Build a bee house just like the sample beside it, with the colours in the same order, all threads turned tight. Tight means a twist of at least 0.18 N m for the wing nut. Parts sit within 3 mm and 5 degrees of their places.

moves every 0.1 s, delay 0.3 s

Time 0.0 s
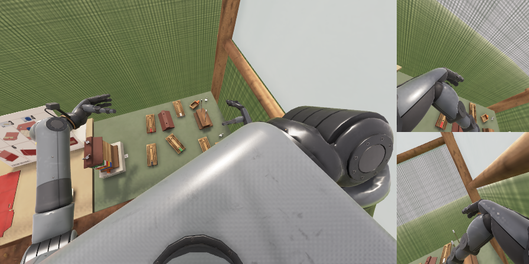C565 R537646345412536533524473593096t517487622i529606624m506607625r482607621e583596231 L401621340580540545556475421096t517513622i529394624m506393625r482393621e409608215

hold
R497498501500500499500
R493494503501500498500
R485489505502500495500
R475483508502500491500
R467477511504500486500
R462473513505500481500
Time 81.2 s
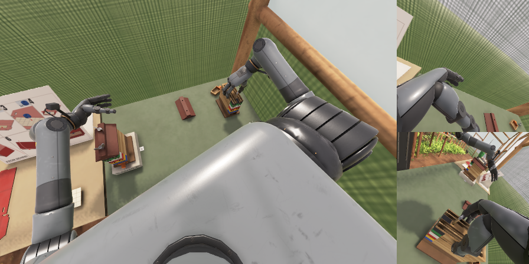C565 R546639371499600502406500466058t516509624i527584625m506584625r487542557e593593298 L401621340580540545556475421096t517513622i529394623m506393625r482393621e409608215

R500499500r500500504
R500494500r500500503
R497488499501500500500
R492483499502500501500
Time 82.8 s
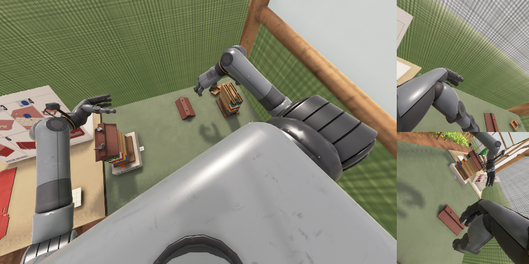C565 R503637371491597523407500464040t517518624i526575625m506575625r487540566e580602304 L401621340580540545556475421096t517513622i529394623m506393625r482393621e409608215

R466529501490500496500
R474528500494500497500
R483524500
R491516500500500500500
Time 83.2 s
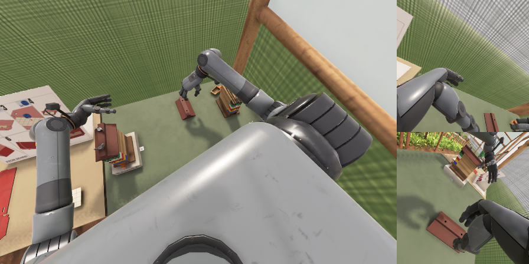C565 R488646371497600506407500464040t517518624i526575625m506575625r487540566e567603313 L401621340580540545556475421096t517513622i529394623m506393625r482393621e409608214

R497509499
hold
hold
hold
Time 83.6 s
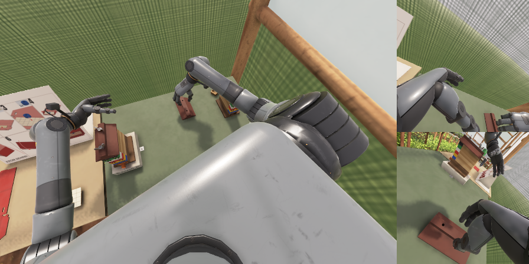C565 R479656371500600500407500464040t517518624i526575625m506575625r487540566e558604316 L401621340580540545556475421096t517513622i529394623m506393625r482393621e409608214

R500505500t500504500i500496500m500496500
R499510500499500500500t500506499i500497500m500497499
R499513500t500502500m500498500
R499514500t500503500i500499500m500498500
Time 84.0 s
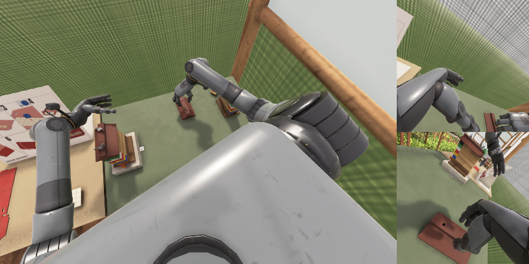C565 R479658371500600501407500464039t517519624i526575625m506575625r487540566e557604316 L401621340580540545556475421096t517513622i529394623m506393625r482393621e409608215

R500512499t500508498i500496499m500496499r500500498
R500508499t500504500i500495500m500496500r500500501
R501505500t500503500m500496500r500500501
R500502500t500496501i500497501m500496501
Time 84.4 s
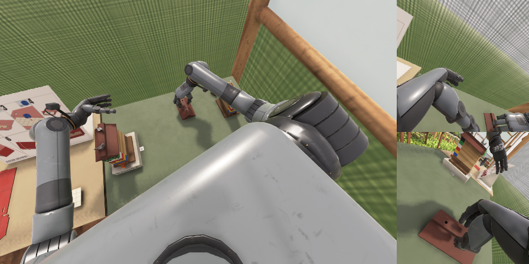C565 R478663371500600499407499464032t517523624i526572625m506571624r487540566e556605316 L401621340580540545556475421096t517513622i529394623m506393625r482393621e409608214

Ri500496500m500496500
Ri500495500m500498500
Ri499494500m500501500
Ri499495500
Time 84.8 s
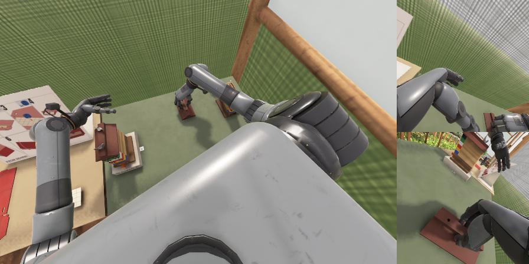C565 R478665371500600500407499464024t517526623i525567625m506566625r487540567e555605316 L401621340580540545556475421096t517513622i529394623m506393625r482393621e409608215

Rt500502500i500499500m500499500
Rt501511498i500496498m500494498r500500498
Rt501519496i499493497m500491497r500500497
R500500500500499500500t502521494i499490496m500491496
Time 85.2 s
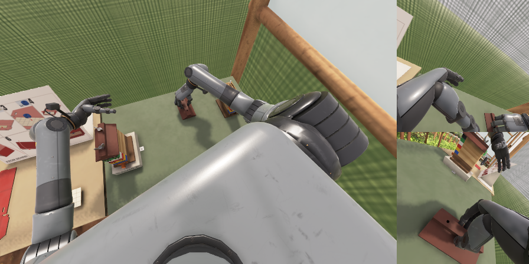C565 R478665371500600500407500464024t517523624i525561625m506566625r487540567e555605316 L401621340580540545556475421096t517513622i529394623m506393625r482393621e409608215

R500499500i499489496r500500497
Rt502520494i499488496m500491497r500500497
Rr500500497
Rr500500497
